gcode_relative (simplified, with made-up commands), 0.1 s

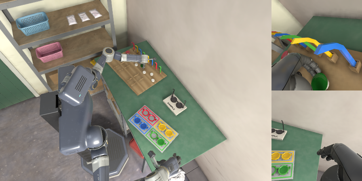R 421 -395 308, 1 39 -92, 100 6 3, 96, tips 15 -12 123, 21 106 124, 4 106 125, -13 107 122, -28 104 102. L 573 523 28, 0 0 -100, -14 -99 0, 42, tips 15 -18 125, 24 -75 126, 7 -75 126, -10 -40 64, -21 -39 58. Base. Camera 214 -544 1274, 14 53 -83, 97 -26 0

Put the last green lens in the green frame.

T2 G91 G1 X0.0 Y0.0 Z3.3 A0.0 B0.0 C0.0 S38.4
